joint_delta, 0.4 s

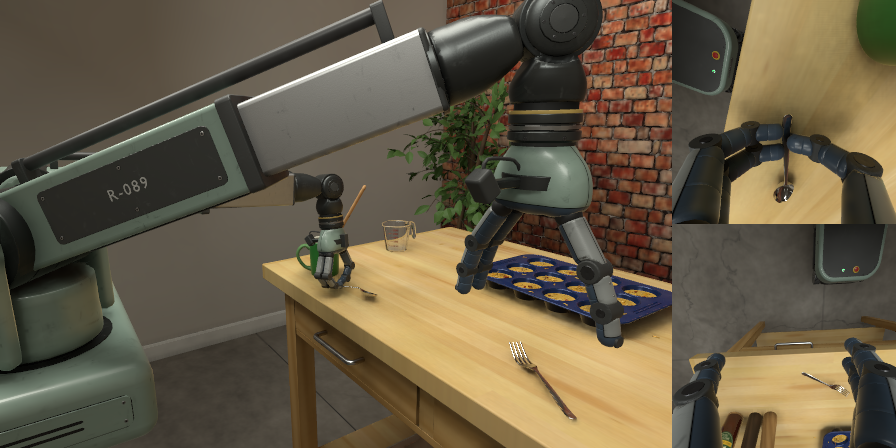R joints 41 109 151 0 -109 -131, 457 -525 244, 0 0 -100, 0 100 0, 126, tips 0 -75 146, 12 74 147, -12 74 147. L joints -1 85 170 7 -84 -160, 642 128 11, 2 -13 -99, 94 33 -3, 2, tips 0 12 130, 12 -8 130, -12 -6 131. Torso joints 691. Camera 82 -785 421, 51 83 -23, 85 -53 -2

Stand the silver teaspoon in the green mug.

L499522499500478503498t500497498i500501500m500503498
